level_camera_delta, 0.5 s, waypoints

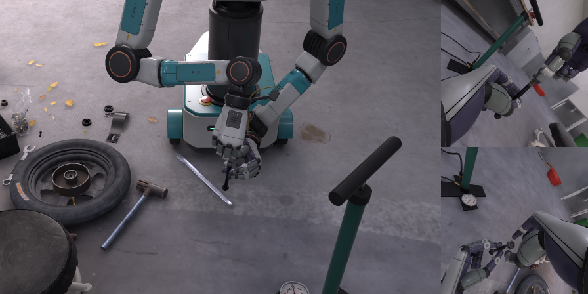R 62 883 995, -9 98 16, -18 14 -97, 14, tips 15 24 122, 15 70 123, 6 36 87, -8 31 79, -18 32 70. L 62 949 1007, -73 2 -68, -68 1 73, 6, tips 14 -37 122, 22 -59 122, 6 -56 123, -8 -29 64, -17 -31 56. Camera 1216, 3 65 76, 100 -4 0

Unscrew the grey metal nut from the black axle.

R503500503490513502501t500500500i500500500m500500499r500500499l500500501 L500500500500500500494t501490496i500504499m499505497r500500499l501500501
